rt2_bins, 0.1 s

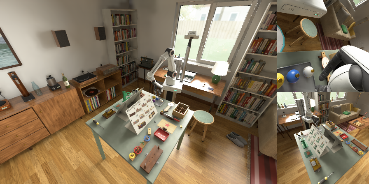R 454 -98 131, 35 8 -93, -37 93 -6, 3, tips 21 49 177, 23 84 178, 9 62 105, -14 57 94, -30 56 84. Base. Camera 1767 191 1064, -76 -34 -56, -40 92 -1

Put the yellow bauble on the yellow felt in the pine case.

0 121 117 126 134 128 129 250 128 128 128 128 128 128 128 128 128 128 128 128 128 128 128 128 128 128
